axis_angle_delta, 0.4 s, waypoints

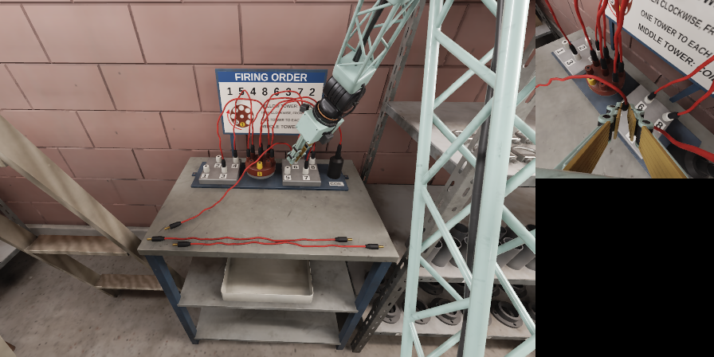R 806 -76 134, 44 22 -87, 44 -90 0, 15. Base. Head -12 37. Camera 66 192 612, 78 -17 -60, -21 -98 0

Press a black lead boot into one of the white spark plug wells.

position: 1.2 0.7 -0.8; rotation: 0.32 -0.94 -0.09 0.8; gripper: 0.0
base: 0.0 0.0 0.0
head: -0.9 0.0
